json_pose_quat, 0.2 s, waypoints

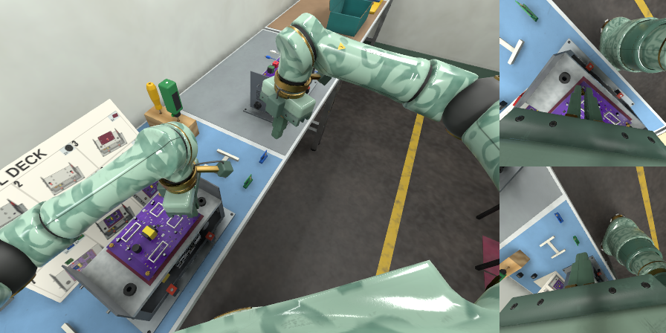R 484 -179 245, 2 10 -99, -89 -45 -6, 0. L 373 52 163, 0 0 -100, -97 26 0, 8. Base. Camera 113 -18 645, 58 -14 -80, -24 -97 0
{"right": {"position": [0.484, -0.179, 0.245], "rotation": [0.049, -0.853, 0.520, 0.019], "gripper": 0.000}, "left": {"position": [0.373, 0.052, 0.163], "rotation": [0.001, -0.608, 0.794, 0.001], "gripper": 0.008}, "base": [0.000, 0.000, 0.000]}

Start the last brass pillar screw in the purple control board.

{"left": {"position": [0.369, 0.053, 0.160], "rotation": [-0.011, -0.608, 0.794, 0.009], "gripper": 0.000}}
